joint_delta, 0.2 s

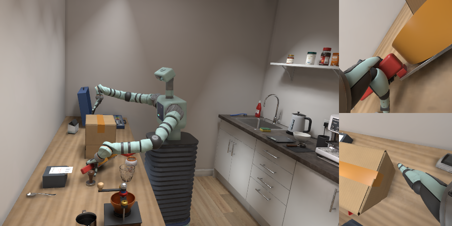R joints 72 61 -45 76 140 -108 92, 537 -217 265, -51 62 -59, 74 -4 -67, 25, tips 47 87 62, 22 121 81, 4 129 86. L joints 44 50 -31 60 93 -59 -14, 610 374 13, 1 1 -100, -88 47 -1, 17, tips -31 3 87, 16 -28 68, 4 -26 66. Torso joints 268. Base. Camera 635 1809 733, -31 -92 -21, -95 30 9

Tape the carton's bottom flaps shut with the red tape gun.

Rt501500500i500499501m499499501 L501501497504496498506502t500502499i500499500m500499500 B500500500
